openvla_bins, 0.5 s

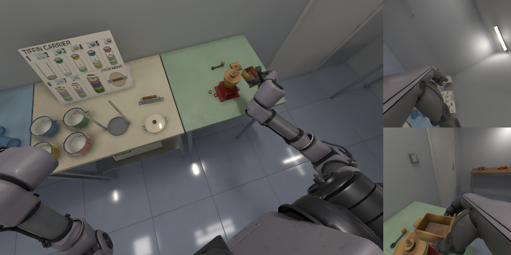R 293 -224 688, -28 -28 92, 90 -41 14, 47, tips 16 11 124, 23 73 125, 5 74 125, -11 40 67, -27 38 60. L -548 15 317, -70 -70 17, 72 -68 17, 96, tips 15 12 123, 26 -105 124, 5 -106 125, -16 -106 122, -40 -102 103. Base. Camera 784, 0 -36 -93

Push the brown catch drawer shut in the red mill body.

115 182 192 128 130 131 86 128 128 128 128 128 128 128 128 128 128 128 128 128 128 128 128 128 128 128 128 128 255 128 128 128 128 128 128 128 128 128 128 128 128 128 128 128 128 128 128
